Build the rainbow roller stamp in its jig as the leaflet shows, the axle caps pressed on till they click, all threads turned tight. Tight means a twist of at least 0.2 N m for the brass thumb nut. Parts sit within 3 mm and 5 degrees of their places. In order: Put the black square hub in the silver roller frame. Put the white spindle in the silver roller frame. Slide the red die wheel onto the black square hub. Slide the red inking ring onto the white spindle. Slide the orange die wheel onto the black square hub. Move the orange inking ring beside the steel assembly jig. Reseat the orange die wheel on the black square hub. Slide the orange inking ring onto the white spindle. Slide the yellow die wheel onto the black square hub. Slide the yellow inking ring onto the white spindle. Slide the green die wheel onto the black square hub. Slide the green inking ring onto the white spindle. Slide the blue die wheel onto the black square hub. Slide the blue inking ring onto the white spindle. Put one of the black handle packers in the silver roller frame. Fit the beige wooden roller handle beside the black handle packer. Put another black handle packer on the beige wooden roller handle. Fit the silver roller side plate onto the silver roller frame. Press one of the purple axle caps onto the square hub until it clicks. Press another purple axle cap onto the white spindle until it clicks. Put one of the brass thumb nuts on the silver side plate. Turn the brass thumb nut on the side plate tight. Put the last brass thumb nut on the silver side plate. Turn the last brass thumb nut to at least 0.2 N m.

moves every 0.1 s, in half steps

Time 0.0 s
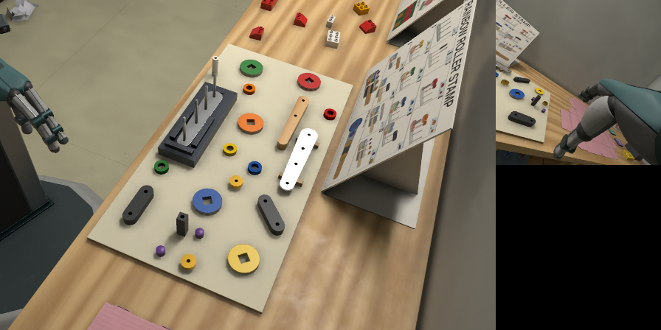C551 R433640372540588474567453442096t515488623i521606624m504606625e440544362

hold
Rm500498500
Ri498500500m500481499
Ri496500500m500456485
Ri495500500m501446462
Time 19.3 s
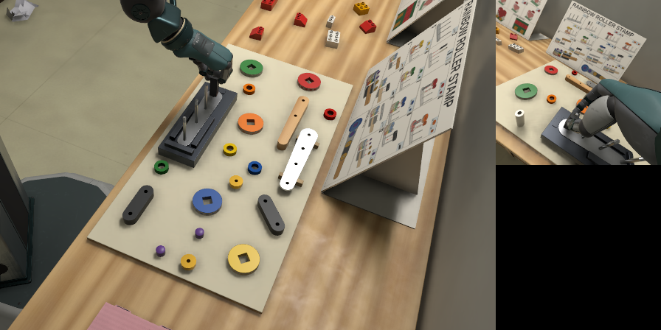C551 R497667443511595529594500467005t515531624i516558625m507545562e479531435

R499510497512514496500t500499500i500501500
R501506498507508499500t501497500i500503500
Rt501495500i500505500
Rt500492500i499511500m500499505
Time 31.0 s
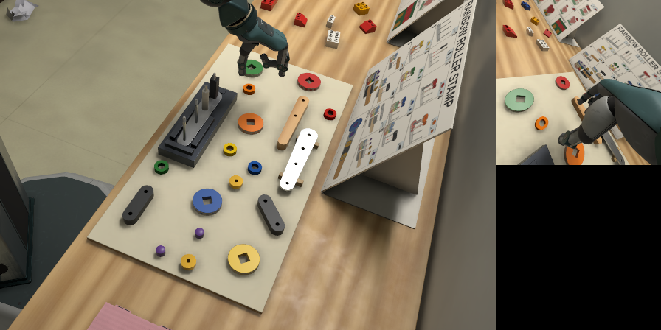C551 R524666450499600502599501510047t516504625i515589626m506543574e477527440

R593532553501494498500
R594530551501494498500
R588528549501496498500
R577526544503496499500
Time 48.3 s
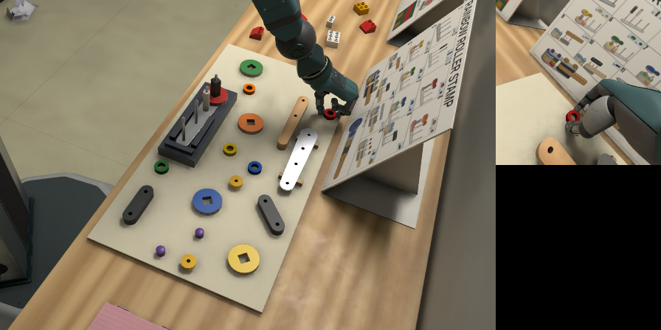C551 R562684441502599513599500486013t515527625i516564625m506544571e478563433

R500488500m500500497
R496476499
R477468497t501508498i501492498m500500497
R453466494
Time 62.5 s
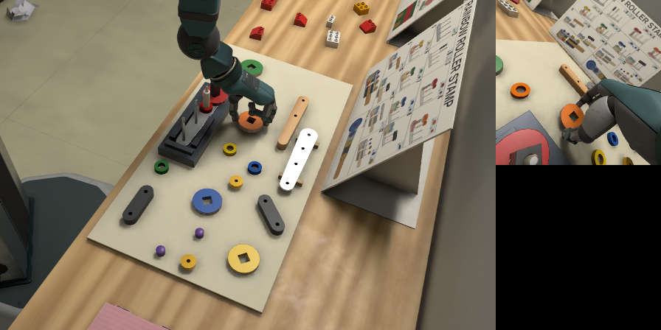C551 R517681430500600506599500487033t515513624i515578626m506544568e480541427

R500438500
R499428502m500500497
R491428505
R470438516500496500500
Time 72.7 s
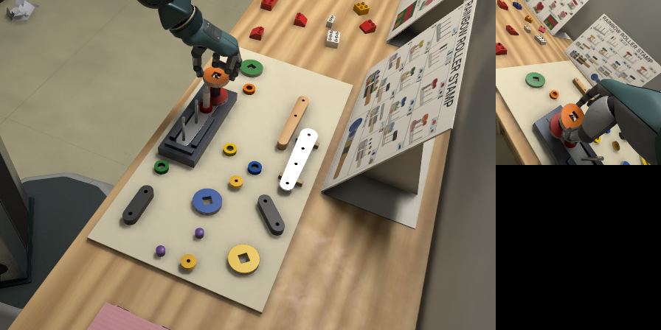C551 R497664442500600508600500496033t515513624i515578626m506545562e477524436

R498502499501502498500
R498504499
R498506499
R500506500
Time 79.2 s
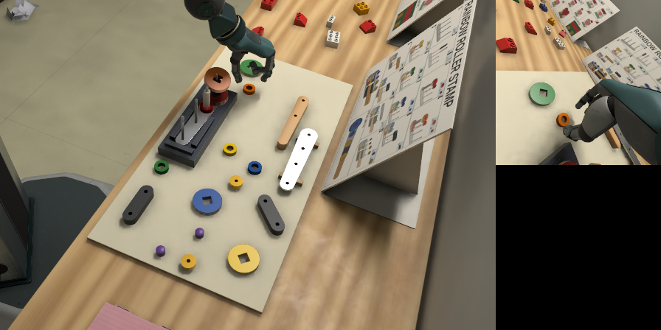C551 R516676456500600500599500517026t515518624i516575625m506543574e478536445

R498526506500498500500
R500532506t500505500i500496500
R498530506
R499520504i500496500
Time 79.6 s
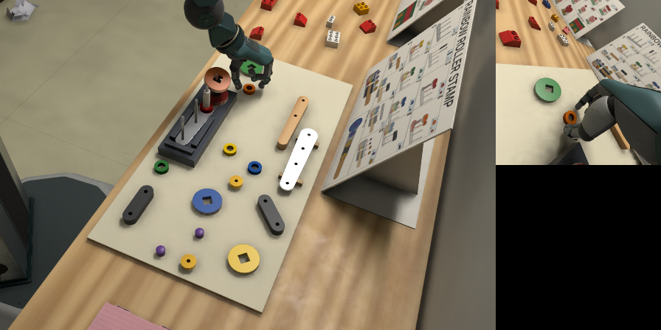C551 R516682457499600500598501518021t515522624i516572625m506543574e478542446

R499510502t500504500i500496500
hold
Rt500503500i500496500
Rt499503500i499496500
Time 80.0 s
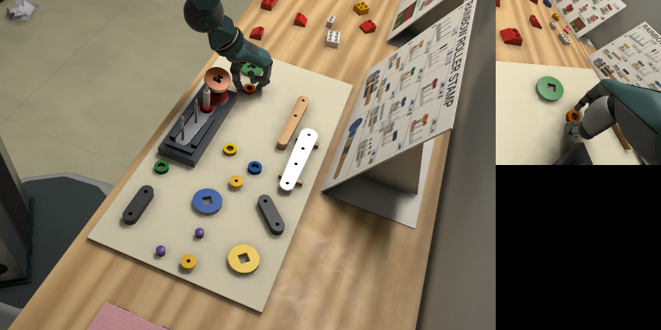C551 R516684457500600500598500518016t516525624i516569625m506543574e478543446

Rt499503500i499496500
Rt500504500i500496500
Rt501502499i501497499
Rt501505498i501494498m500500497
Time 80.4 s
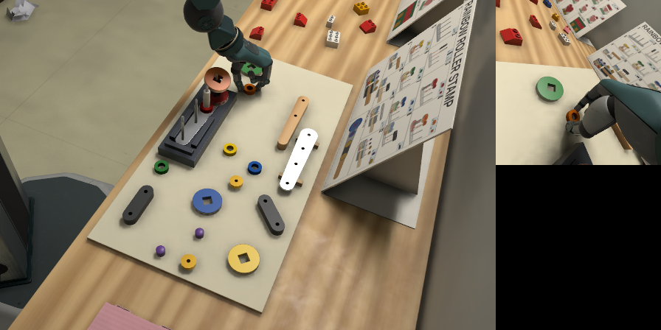C551 R516683457500600500598500518013t515527624i515567626m506543574e478543446

Rt501506498i501493498
Rt500507499m500500497
R500498500m500500497
R500488500m500500497
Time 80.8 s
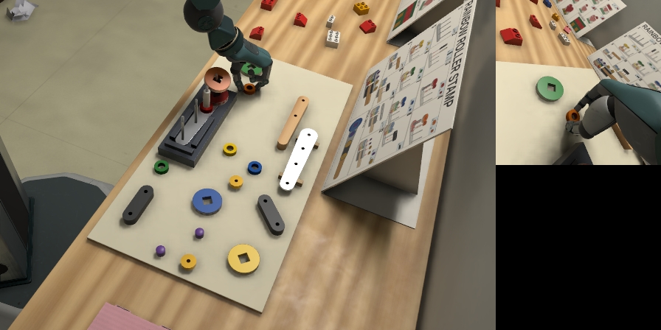C551 R516683457500600500598500518012t515528624i516566625m506544570e478543446

R500470500m500500497
R500446500
R498426499m500500497
R492420493
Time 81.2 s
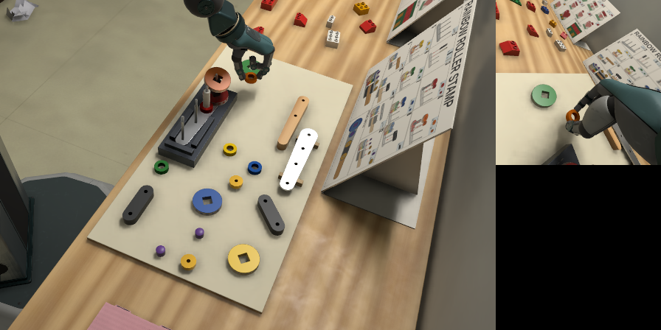C551 R516673457500600500598500518012t515528624i516566625m506544567e477533446

R482428480500502500500m500500497
R462446456500508500500
R442462436500514500500
R430472422500518500500m500501499
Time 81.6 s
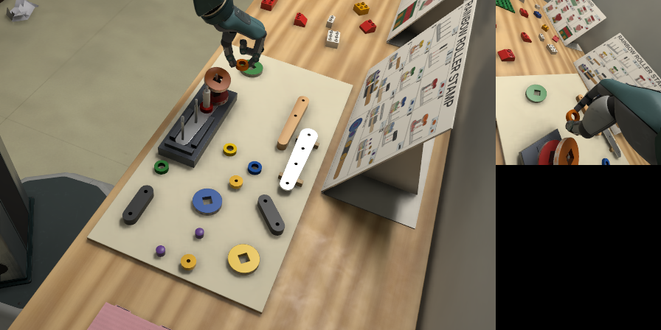C551 R508660449501600500599499513012t515528624i516566625m506544564e475520441

R427478419499518502500
R436486429499518502500
R447492440500516500500
R466506461500510500500
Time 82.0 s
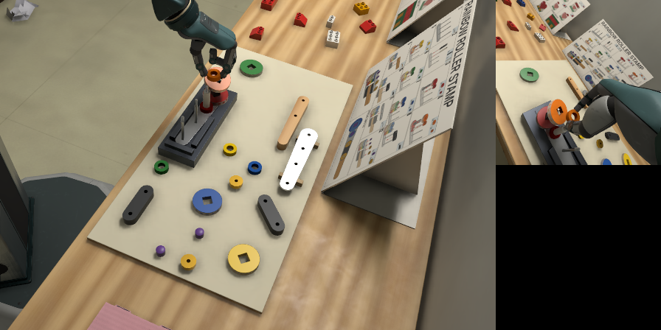C551 R494656434501600500600499500012t515528624i516566625m506545563e475516430

R485516479499504502500
R497514492499502502500
hold
R499502497
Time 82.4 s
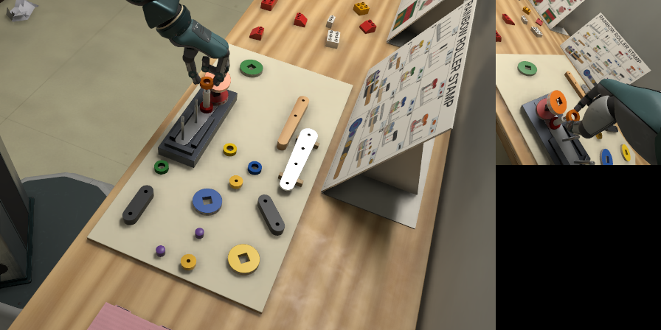C551 R493659432500600500600500497012t515528624i516566625m506545563e476519428

hold
hold
hold
hold
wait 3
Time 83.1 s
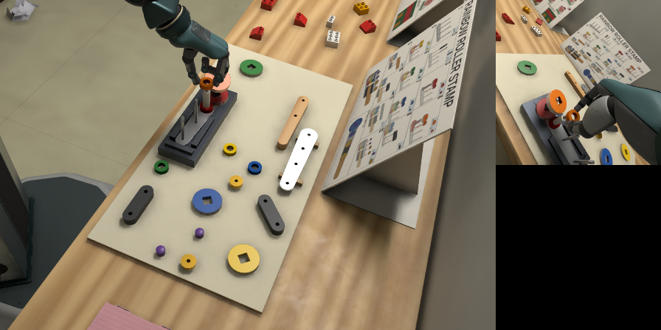C551 R492659431500600500600500497012t515528624i516566625m506545563e476519428

R500486500
R502474501
R509478499
R522492498
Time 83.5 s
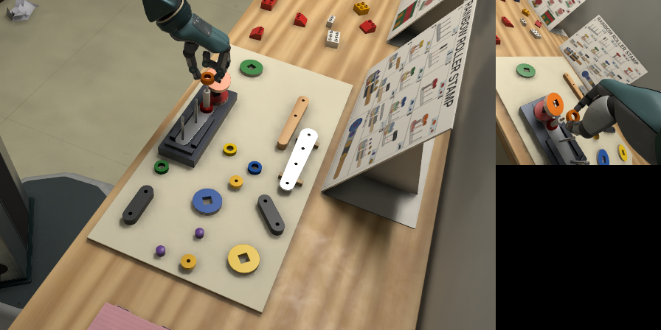C551 R493655431500600500600500497012t515528624i516566625m506545563e474515428

R542518498
R560544496
R573562495
R578568495
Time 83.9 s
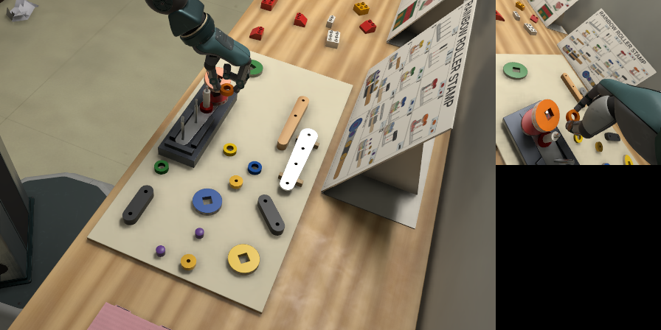C551 R505663431499600500600501497012t515528624i516566625m506545563e477522428

R564570496
R545566496
R522558498
R507548499t500505499i500495499
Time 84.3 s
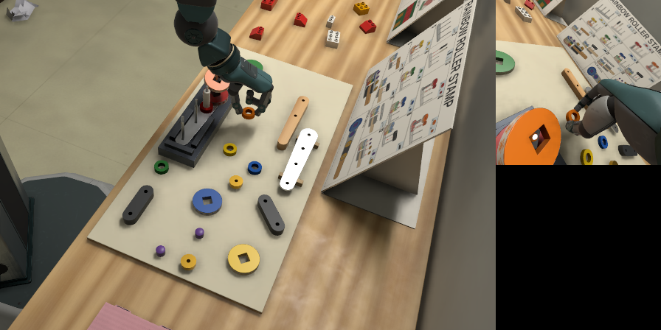C551 R515677430499600500600501497012t515528624i516566625m506545563e479537427

R500536500t500502500i500498500
R498526499t500499500i500501500
R500514500t500497500i500503500
Rt500495500i500505500
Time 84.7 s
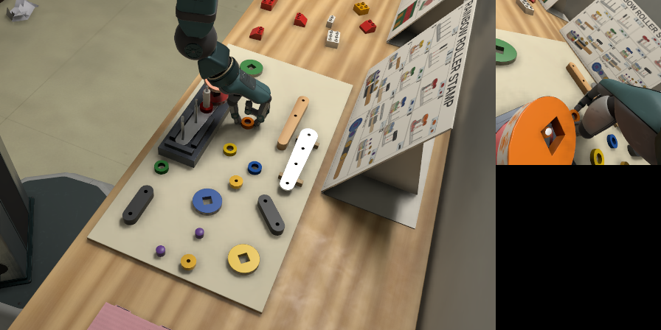C551 R515684430500600500600500497015t515526624i515568625m506545563e480543427

Rt500493500i500507500m500499505
Ri500506500m500500506
Ri500503500m500500506
Rm500500506
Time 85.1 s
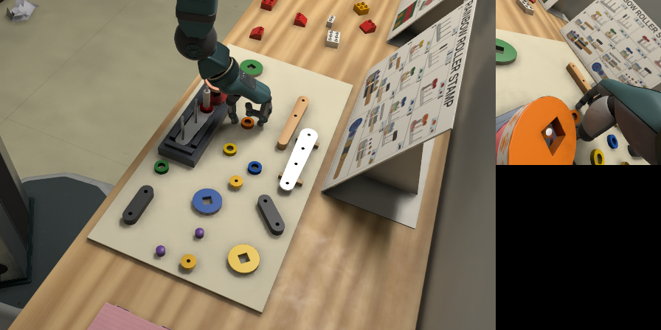C551 R515683430500600500600500497025t515520624i515575625m506544569e480543427

hold
Rm500500503
R500498500
R500488500m500500501
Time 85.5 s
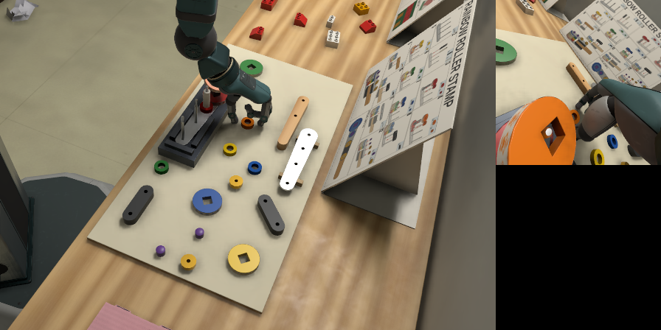C551 R515683430500600500600500497025t515519624i515575625m506544574e480543427

R500476500502502501500t500494500i500506500
R499456497505506504500t500485500i500515500
R501438496508512507500
R501424496513518512500
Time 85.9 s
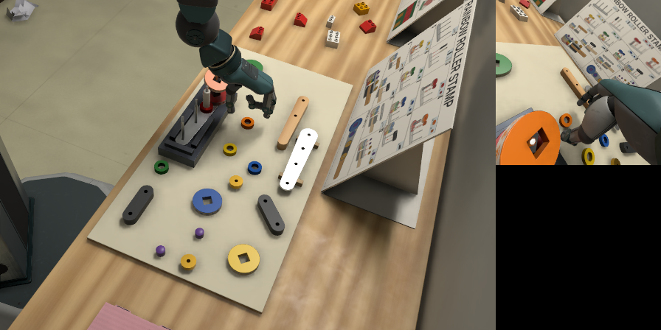C551 R515674430497600503600503492043t515507624i515587625m506544574e479533427

R501420498514524512500
R493428501516526513500
R482444508516526515500
R465466516516524515500
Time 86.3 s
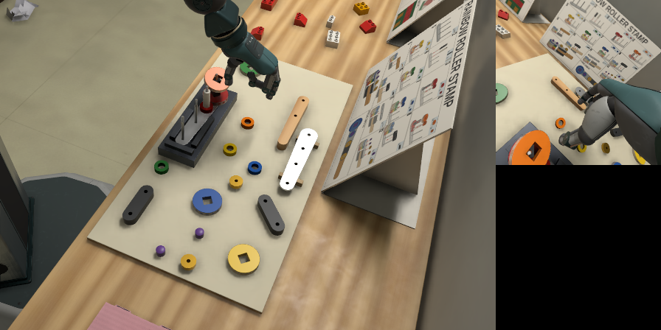C551 R513659431490598516596514475047t515504624i515589625m506544574e475517427

R453486526516524515500
R447500530514520512500
R448508528511516509500
R459508522509512506500
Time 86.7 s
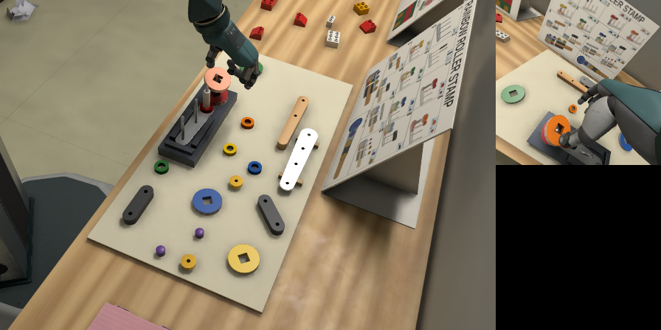C551 R502658437485595528589525463047t515504624i515589625m506544574e474514430

R474506516505508504500
R488502508
R495502502502502501500
hold
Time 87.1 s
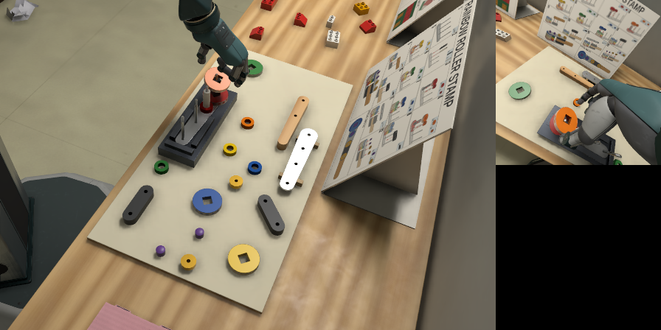C551 R499659439484594531587528460047t515504624i515589625m506544574e474514431

R500500500
hold
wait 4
R499506502
R499514504501502498500
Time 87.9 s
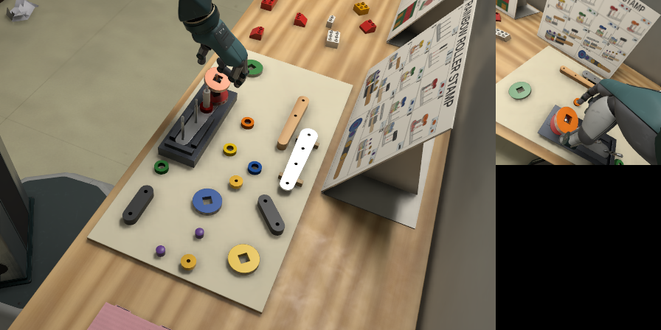C551 R499660439485594531587528460047t515504624i515589625m506544574e474515431

R498520506
R497522507501500498500t500505500i500494500
R497518507
R496514505t500505500i500495500
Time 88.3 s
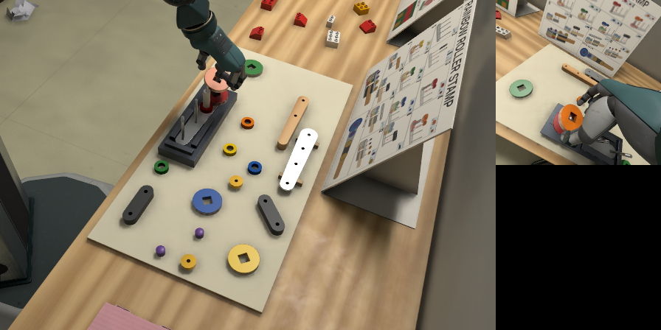C551 R498664441486594532587527460041t515508624i515584625m506544574e476519432

R499508502t500504500i500495500
Rt500504500i500495500
Rt500504500i500495500
Rt500504500i500495500
Rt500499500i500499500
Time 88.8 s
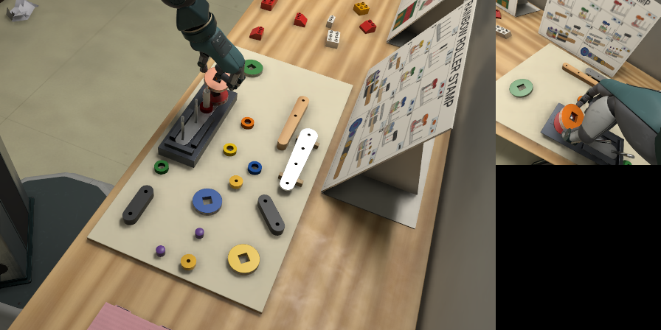C551 R498665441486594532588527460035t515512624i515579625m506544574e476520432

Rt500503500i500496500
Rt501508499i501492499m500500497
Rt501511499i501490499
Rm500500497
Rt501512499i501489499m500500497
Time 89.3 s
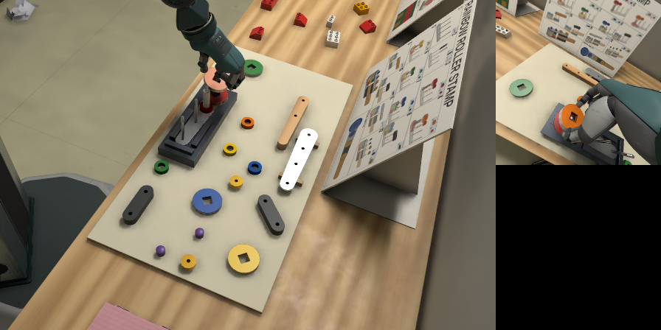C551 R498665441486594532588527460033t515513624i515578625m506544571e476520432

Rt500511499m500500497
Rm500500497
R500498500m500500497
R500490500
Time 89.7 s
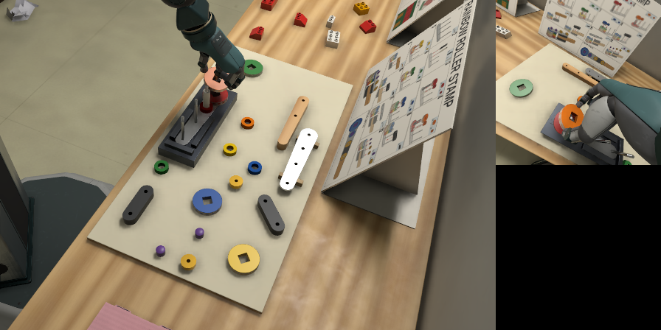C551 R498664441486594532587527460033t515513624i515578625m506544567e476520432

R499478502m500500497
R499468502
R504466501498496499500
R514476508494486498500m500501498
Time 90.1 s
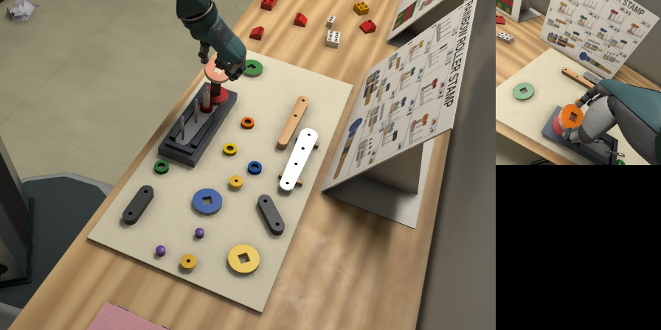C551 R499658441486594530589526462033t515513624i515578625m506544564e474514433

R523490518491478494500
R530500523490472494500
R531504523489468491500
R533506524487468488500
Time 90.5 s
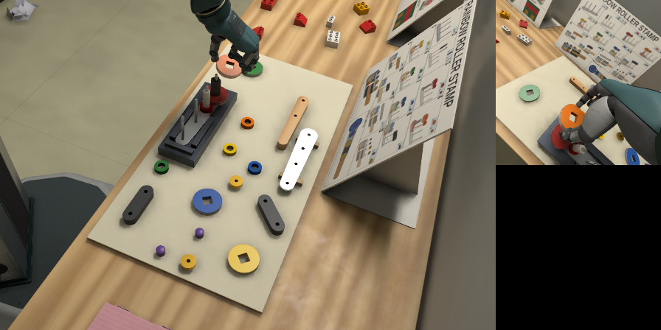C551 R505658445486597519596518480033t515513624i516578625m506545563e474514436

R533506524487468488500
R531508525488470487500
R533512526488470487500
R534520527487470484500
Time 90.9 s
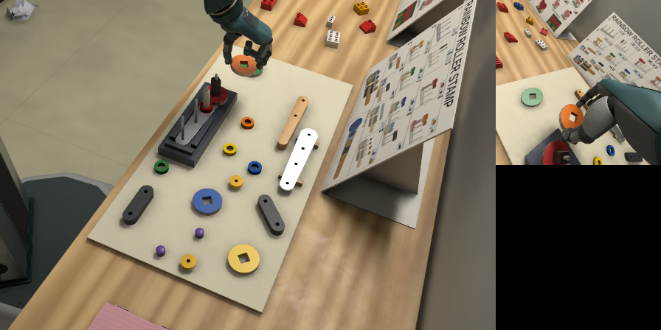C551 R513660450492599507600508501033t515513624i516578625m506545563e475518440

R534528527487472484500
R535542525490478487500
R533558524493484491500
R529566520
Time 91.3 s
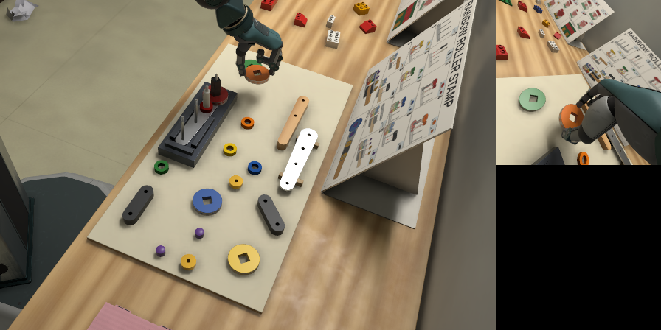C551 R520671455499600500599501516033t515513624i516578625m506545563e477529444

R522566515501496498500
R515554510
R509538506t502511499
R504526501
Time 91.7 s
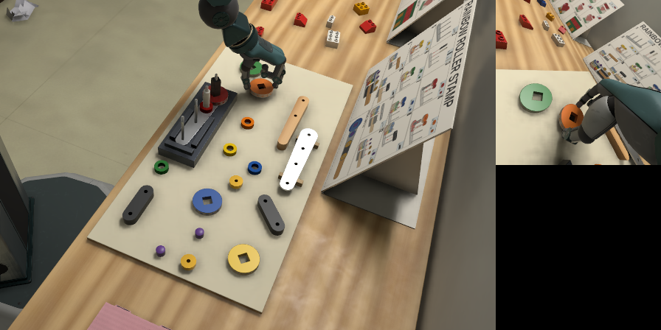C551 R523681457499600500599501517033t515513624i516578625m506545563e478542445

R500520500
R500512500
R500504500498498499500
R499502502494490498500
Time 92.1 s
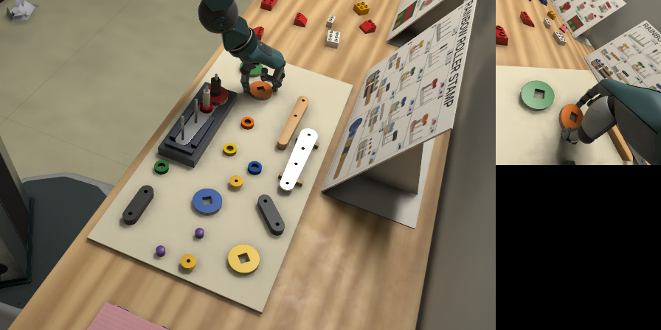C551 R523683457500600499598500519033t516513624i515578625m506545563e478544445

R499502502488482497500
R499502504484476496500
R499502504483472495500t499512499
R497502503481470494500
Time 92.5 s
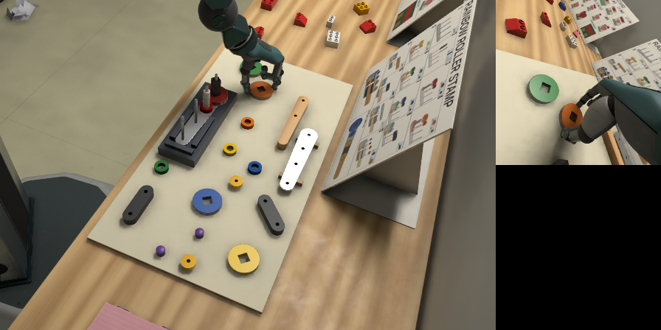C551 R523683457504599487593500536033t517513624i515578625m506545563e478544446

R497502503481470493500t498509499i500492499
R497504503482474491500t499503500i500497500
R497504503486478492500t500499500i500501500
R497502501491486496500t501496500i501503500
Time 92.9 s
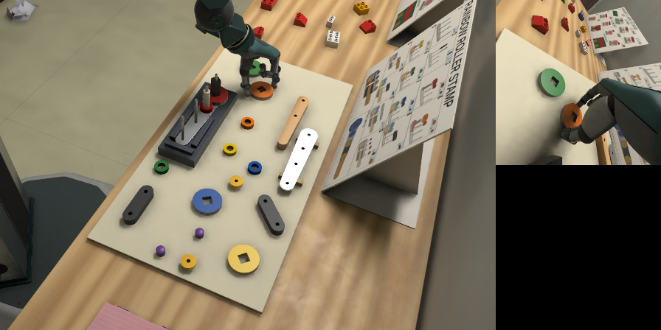C551 R523683457513597477586500551035t517512624i515579625m506545563e478545447

Rt501495500i501505500
Rt499494500i500508500m500499505
R499500502502502501500t498497500i500508500m500499506
R502500501507510503500t498499500i500508500m500500506
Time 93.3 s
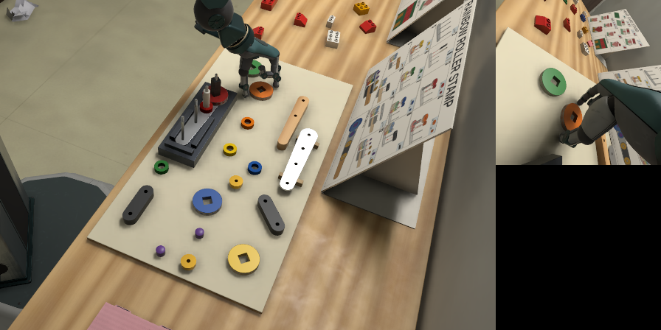C551 R523684457513597478586501551044t516506624i515587625m506544568e478545448

R503500499512518507500t499501500i500501500m500500506
R501500496516524509500m500500505
R502500494519528507500i500498500
R502500494520530508500i500498500m500500502
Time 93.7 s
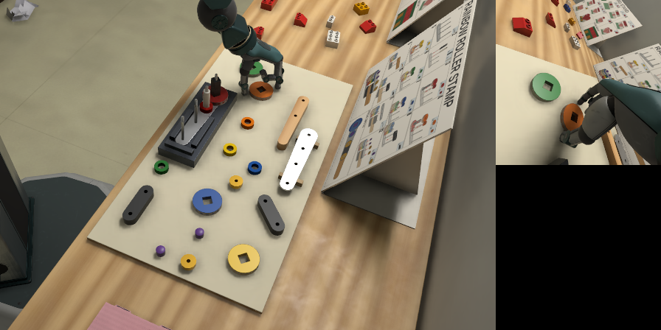C551 R523684457504599489594500534043t515507624i515588625m506544573e478544446

R502500494521530506500i500498500
R501500496520530504500
R501500496520530504500
R500500496520530504500
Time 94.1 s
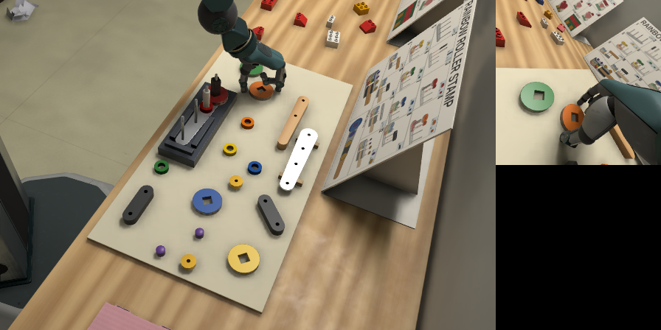C551 R523684457499600504599500512043t515507624i515586625m506544574e478545445

R500500496521530502500
R500500494522530500500
R500500494522530498500
R498500495522530498500
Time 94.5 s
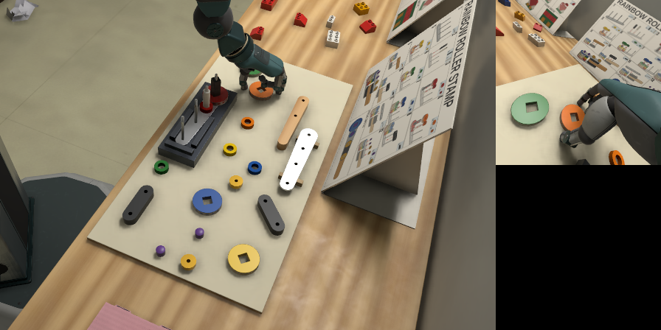C551 R523684456502598520599500489043t515507624i515586625m506544574e479546443

R497500497523528496500
R497502497522528494500
R498502495522526494500
R498502495522524494500
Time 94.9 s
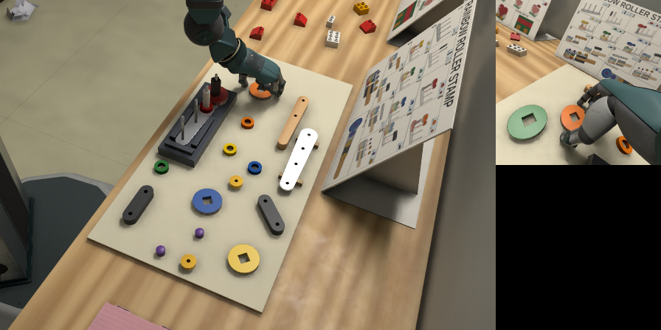C551 R523683456511593535595500470042t515507624i515586625m506544574e479548442

R497502497520522493500
hold
R501502498503504497500
hold
